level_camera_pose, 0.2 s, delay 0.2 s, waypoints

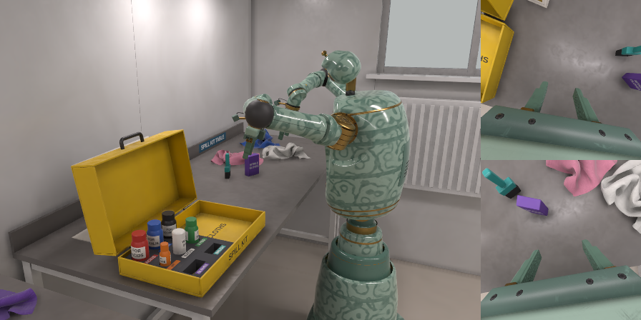R 204 472 1925, -24 96 11, 42 0 91, 80. L 26 472 1610, -25 96 7, 28 0 96, 50. Base. Camera 667, 0 30 96, 100 1 0
R551618731476596511542500591080 L507618652475596507528500596050 B500500500

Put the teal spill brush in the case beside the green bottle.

R551618731476596511542501591080 L506618652474596508528500596050 B511428501
